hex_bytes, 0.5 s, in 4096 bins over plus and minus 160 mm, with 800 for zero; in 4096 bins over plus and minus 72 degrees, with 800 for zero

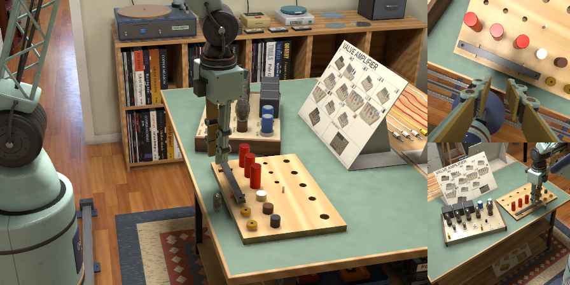R 10 675 1290, 0 100 3, 44 3 -90, 34. Camera 809, 0 45 89, 100 0 0

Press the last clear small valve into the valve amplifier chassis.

627B0D94B800800800CF4
